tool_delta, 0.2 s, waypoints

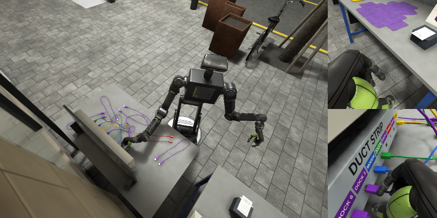R -246 1254 447, -48 65 -59, -77 0 63, 6, tips 15 26 124, 19 52 120, 7 43 74, -10 40 66, -21 39 60. L 809 1133 473, -50 80 -32, -55 -1 83, 18, tips 15 -23 124, 15 -70 125, 6 -43 74, -10 -41 66, -22 -39 60. Base. Camera 1310, 6 82 57, 100 -8 0

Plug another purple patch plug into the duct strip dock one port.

R498505497500513500509t500500500i496519506m500500500r500501499l500500500 L498502497501501499501t500500500i500500500m500500500r500500500l501500499 B499500499
